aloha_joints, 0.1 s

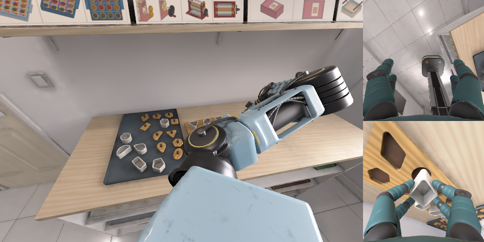R joints 64 144 -118 70 -32 59 2, -88 -705 95, 27 -6 -96, 21 98 0, 31, tips 19 -24 131, 19 24 131, -19 24 131, -19 -24 131. L joints 120 31 -106 70 -66 98 -52, 542 189 314, 0 0 -100, 0 -100 0, 112, tips 19 66 131, 19 -66 131, -19 -66 131, -19 66 131. Torso joints 731. Base. Head -70 42. Camera 78 -81 578, 25 -70 -67, -94 -34 0
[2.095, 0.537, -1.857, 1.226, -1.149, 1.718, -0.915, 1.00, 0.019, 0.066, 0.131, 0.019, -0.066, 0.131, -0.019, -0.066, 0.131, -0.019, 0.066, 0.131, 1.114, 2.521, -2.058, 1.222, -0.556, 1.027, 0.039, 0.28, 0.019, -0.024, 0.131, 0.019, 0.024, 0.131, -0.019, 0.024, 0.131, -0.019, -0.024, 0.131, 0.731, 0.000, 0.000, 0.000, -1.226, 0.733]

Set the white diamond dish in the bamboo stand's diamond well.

[2.090, 0.534, -1.858, 1.215, -1.151, 1.717, -0.923, 1.00, 0.019, 0.066, 0.131, 0.019, -0.066, 0.131, -0.019, -0.066, 0.131, -0.019, 0.066, 0.131, 1.107, 2.525, -2.053, 1.234, -0.557, 1.022, 0.043, 0.15, 0.019, -0.013, 0.127, 0.019, 0.006, 0.125, -0.019, 0.006, 0.125, -0.019, -0.005, 0.125, 0.731, -0.042, -0.028, 0.008, -1.225, 0.733]
